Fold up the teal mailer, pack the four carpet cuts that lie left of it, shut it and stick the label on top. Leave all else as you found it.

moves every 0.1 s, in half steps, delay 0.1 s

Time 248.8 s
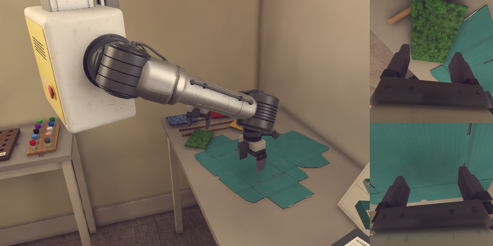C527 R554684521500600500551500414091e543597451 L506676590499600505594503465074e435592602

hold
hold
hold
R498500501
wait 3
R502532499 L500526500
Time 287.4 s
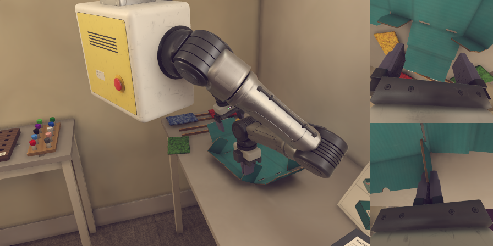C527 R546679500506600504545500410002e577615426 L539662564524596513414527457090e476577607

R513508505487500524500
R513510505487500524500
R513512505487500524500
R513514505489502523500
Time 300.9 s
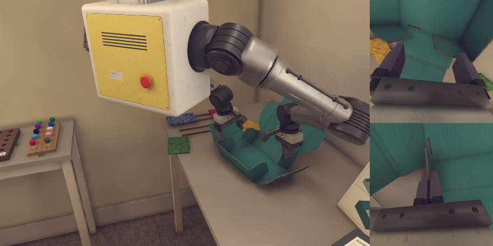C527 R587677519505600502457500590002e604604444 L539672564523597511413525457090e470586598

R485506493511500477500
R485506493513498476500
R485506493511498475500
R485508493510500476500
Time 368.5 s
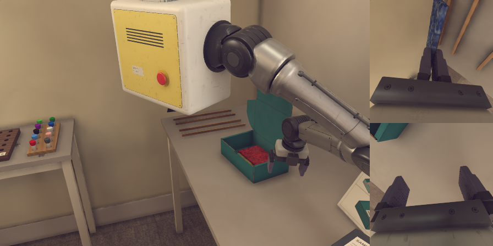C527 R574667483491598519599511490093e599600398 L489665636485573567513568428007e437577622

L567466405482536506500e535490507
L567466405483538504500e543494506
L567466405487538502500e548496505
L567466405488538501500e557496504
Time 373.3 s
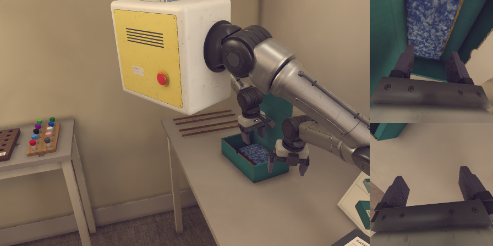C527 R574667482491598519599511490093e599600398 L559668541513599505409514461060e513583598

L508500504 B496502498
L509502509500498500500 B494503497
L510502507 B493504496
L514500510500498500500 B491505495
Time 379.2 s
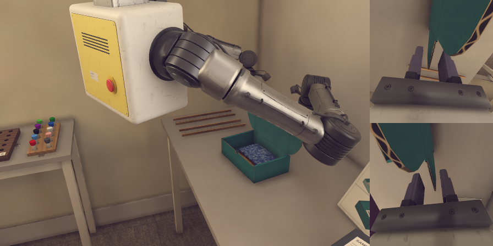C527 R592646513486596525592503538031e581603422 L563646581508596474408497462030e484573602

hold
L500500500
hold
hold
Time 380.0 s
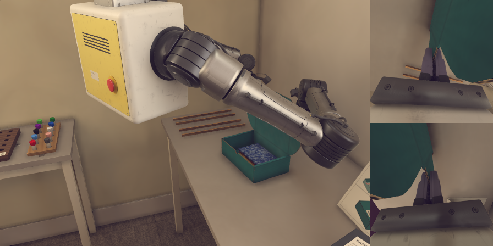C527 R591648514492596526597501526002e580605422 L563648580513596476414499450002e483574602

R477500499502570499500 L482500486500430497500
R480500502500572500500 L486502483499428498500e491478511
R478500503502572499500 L486502480499428498500e493480507
R476502505502570496500 L488502479500430497500e500484503
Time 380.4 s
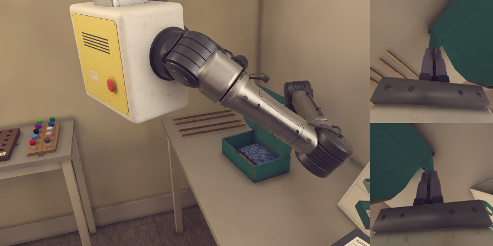C527 R586648513508596528597499476002e576609419 L559648577525596487449501414002e478569606

R477502506502568496500 L488502479499432496500
R477502509505566494500 L488504479500432493500
R474504509509566491500 L488506477499432488500
R474506509512562489500 L487508475500436483500
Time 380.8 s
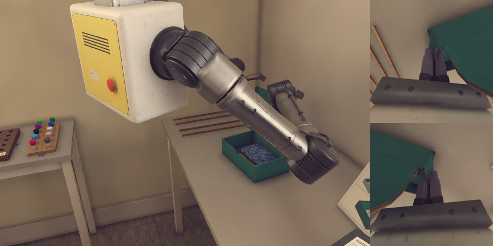C527 R581648515525594523573497432002e571617423 L557648573533594502497503400002e477568607

R475508506512558486500 L485510476500442480500
R471512504516550481500 L484514477500450476500
R468516500520542476500 L478518479502458469500
R464524494523528467500e458532486 L469526480507472461500
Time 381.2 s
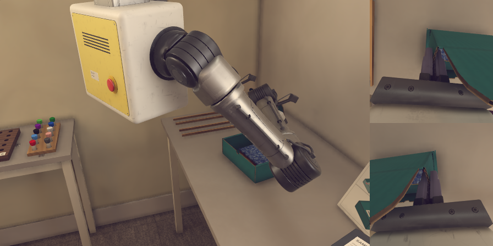C527 R575650516545587519540500409002e562626427 L554650568545587518536501407002e475576606

R463530490523514459500e460526472 L466534483512484455500e458572496
R464536484521504453500e460522465 L464540484518494453500e454576491
R468540483518500453500e461520466 L465542486519500454500e454578487
R472542485517496451500e465518471 L467546489522504455500e454576481
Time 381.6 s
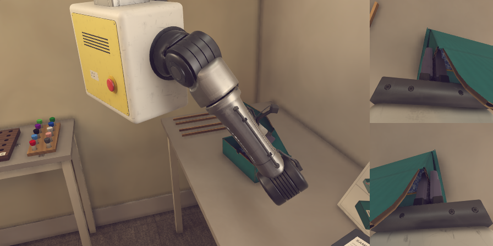C527 R568657513570566527533504406002e553632422 L547656564569565531545496411002e467590606

R475544486514494451500e467516477 L471550494525506455500e460572475
R481546487513494449500e467516489 L475552496527506456500e468570469
R486544490511496453500e472516498 L480550497525506460500e477564465
R492528496508496470500 L488534497516502474500e487540475
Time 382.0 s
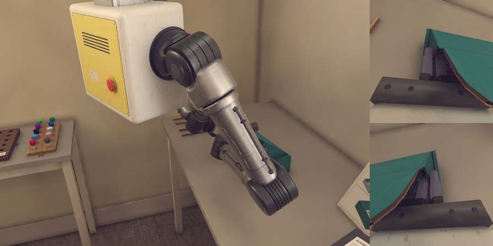C527 R563665511586537535537502407002e546635417 L542665562586537536540498408002e459606600

R497510500
hold
hold
R501498502500502500510
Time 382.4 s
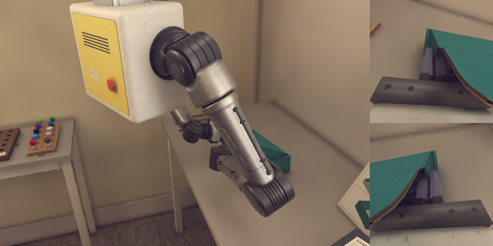C527 R562669510589524538539500408002e544636418 L540669562589524538539500408002e457611597

R501498502500502500507
hold
hold
hold
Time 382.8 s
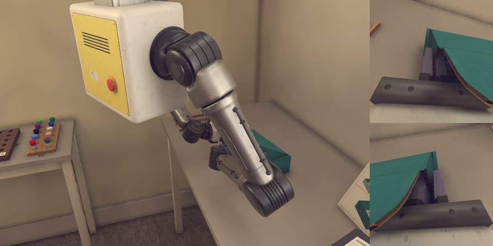C527 R562669510590524537538500408012e544636418 L540669562589524538539500408002e457611597

hold
R499500498500500500507
hold
hold
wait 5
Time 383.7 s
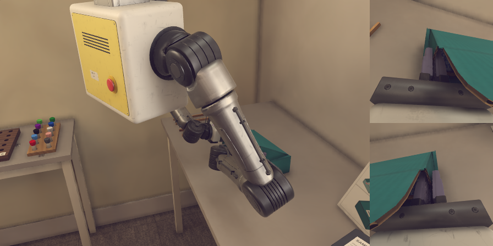C527 R562669510590524537538500408009e544636418 L540669562589524538539500408002e457611597

hold
hold
R496498498500500500506
R467490484
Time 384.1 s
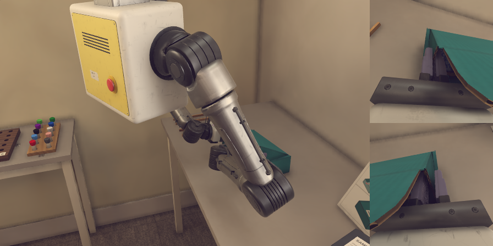C527 R562669510590524537538500408019e544636418 L540669562589524538539500408002e457611597

R441484469496498501500
R461484449476494507500
R506484437454488515495e539462445
R535484438445482520500e562446446
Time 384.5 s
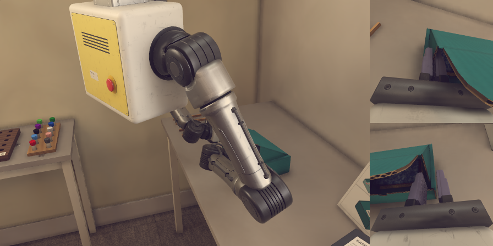C527 R554666503587532537541491409022e541636412 L540669562590524538539500408002e457611597

R538486450444478521493e564444459
R540488474445476522500e562448480
R546486496446474521500e564452501
R552486522450470523500
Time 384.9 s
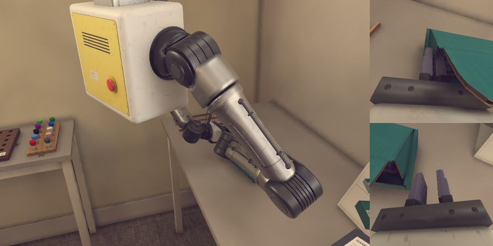C527 R562663494574559532559465427022e555625404 L540669562590524538539500408002e457611597

R555486539451468525500
R556486548454464525492
R556486551457462526494
R554488552461460528500
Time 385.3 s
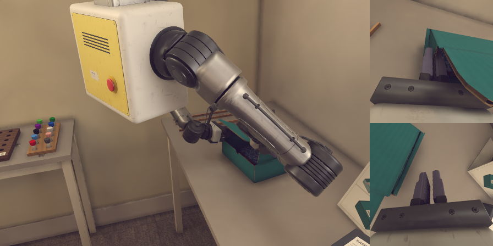C527 R573660501558577525578456454009e568616411 L540669562590524538539500408002e457611597

R550492556462458530500
R540500563467460529500
R526508575473462527500
R508520590476462525500
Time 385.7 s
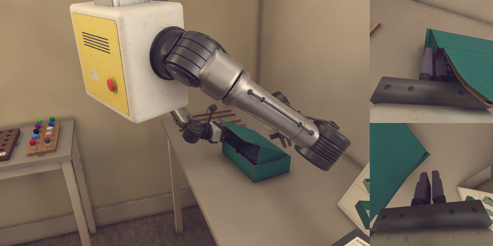C527 R584659515532594514595468495007e577609425 L540669562589524538539500408002e457611597

R495530600480464524493
R488538607483468524500
R485542606485470523500
R484548595488472518500
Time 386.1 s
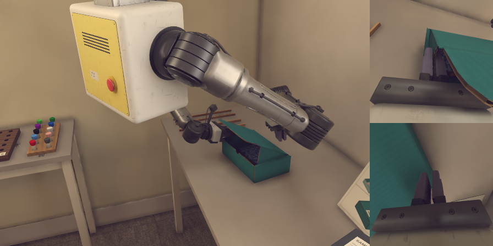C527 R584666537512599505597487523007e577609450 L540669562589524538539500408002e457611597

R484556578492476516500
R487570551495484511500
R488576528497490507500 L500502500498500501510
R490568507 L500502500498500501507
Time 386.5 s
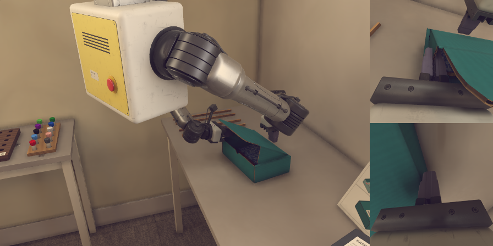C527 R581679552500600500593500538000e568610472 L540669562590524538539500408002e457611597

R493546497 L500502500500500503514
R498524497
hold
hold
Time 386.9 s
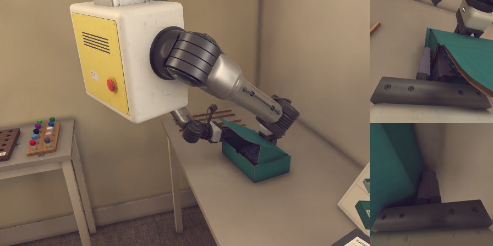C527 R580686552500600500592500539000e563612477 L540669562589524538539500408009e457611597

hold
hold
L494498499500500500506
L463490487
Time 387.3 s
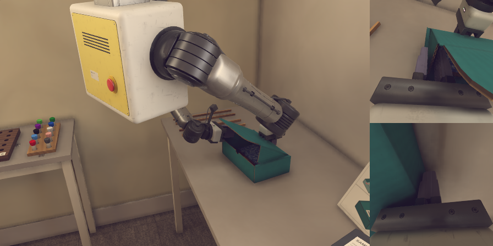C527 R580686552499600500592500539000e563612477 L540669562589525538539500408020e457611597

L434482469500500500497e465504510
L424474439497500507500e475508503
L438464414493500515492e494514492
Re504496499 L458454407491500521500e511512487
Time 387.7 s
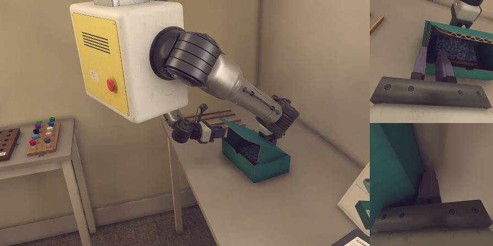C527 R579686552499600500592500539000e563612477 L529665555589527537539500408020e452612598

L476446419488500528494e525504487
L500440434484500536500e542492490
L517436448483500542494e556480492
L535440460483500542500e566472492
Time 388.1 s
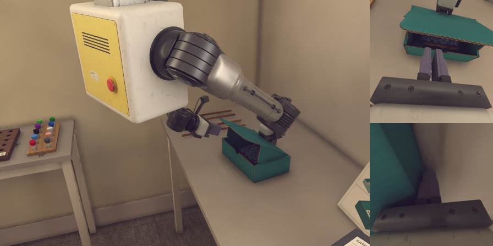C527 R579686552499600500592501539000e564612477 L524653537579551533539500408003e457613596

L541448471482500540500e563470489
L527470483489500525500
hold
hold
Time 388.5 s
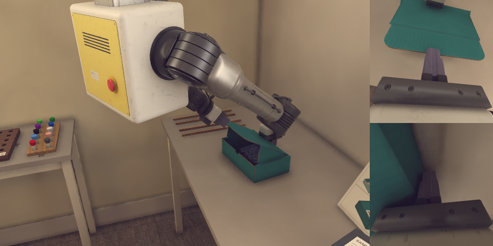C527 R580686552500600500592500539000e563612477 L531644532565571527539500408000e469607594

L498500501500500500500
L500500500
hold
L500502500
L509504506
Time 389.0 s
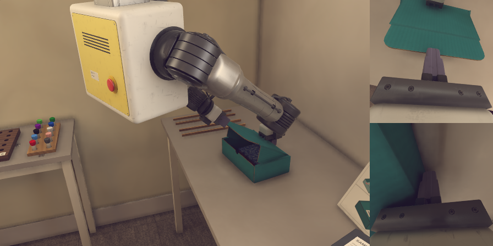C527 R579686552499600500592501539000e563612477 L531644532565571527539500408000e469607594

L520506510
L517510510
L508518504
L499524498
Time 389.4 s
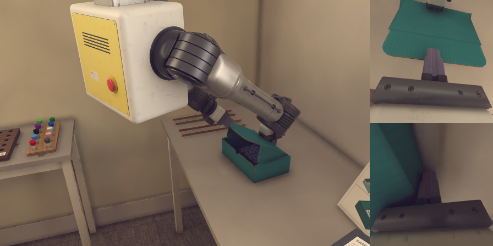C527 R580686552499600500592500539000e563612477 L534645533565571527539500408000e469607595

L498530497
R499502498 L498540497e495512493
L499548498
L507554503
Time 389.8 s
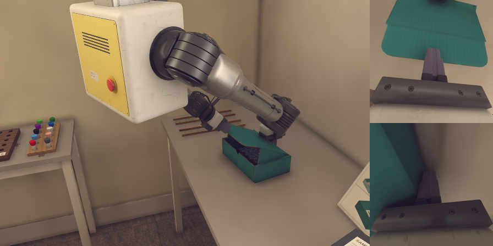C527 R580686552500600500592500539000e564612477 L532651532565571527539500408000e467609593

L515558507
L528558512e500512490
L536554516
L533540516
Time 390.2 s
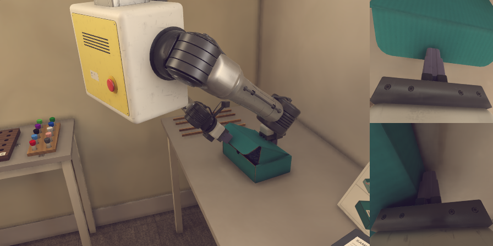C527 R580686552500600500592500539000e564612477 L534663533565571527539500408000e466613591

L529528513
L528518512
L528512512
L519506509
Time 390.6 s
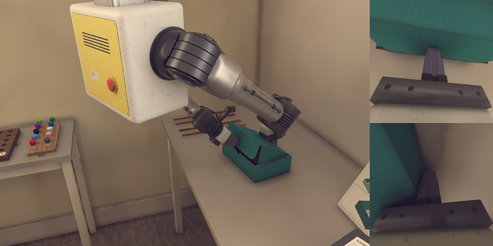C527 R580686552499600500592501539000e564612477 L539668535565571527539500408000e467614589

hold
hold
L501502502
hold
R494510499 L498508501
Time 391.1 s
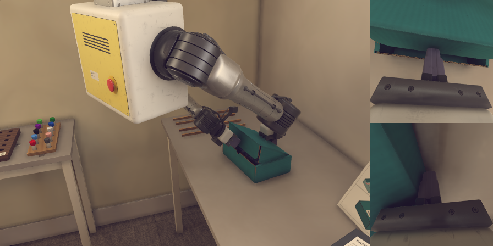C527 R580686552499600500592500539000e564612477 L541669536565571527539500408000e468614589

R494516499 L497514500
R493522497 L494516499e500502497
R493526497 L494516499
R493530497 L494514499
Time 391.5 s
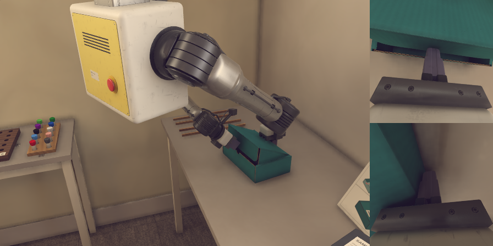C527 R580687552499600500592501539000e563612478 L541671536565571527539500408000e467615588

R495530496 L494510499500500503500
R494526495 L494478499497500507500
L498444501495500511500e515470521
L513440508494500516500
